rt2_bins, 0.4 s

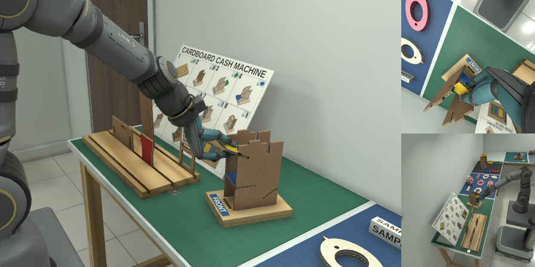R 507 34 133, 92 -26 -28, -26 11 -96, 2, tips 12 31 105, 18 45 106, 3 46 105. Base. Camera 34 -547 473, 52 76 -38, 83 -56 3

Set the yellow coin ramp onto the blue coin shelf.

0 133 127 126 128 128 128 255 128 128 128 128 128 128 128 128 128 128 128 128
